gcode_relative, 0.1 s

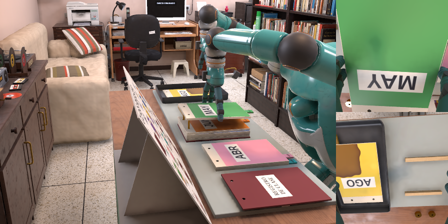R 394 -311 140, -1 0 -100, 10 100 0, 126, tips 0 -91 135, 12 90 136, -12 91 136. L 479 -24 91, 0 -1 -100, 12 99 -1, 126, tips 0 82 141, 12 -80 143, -12 -80 143. Base. Camera 932 1011 488, -26 -90 -34, -96 27 0

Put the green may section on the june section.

G4 P0
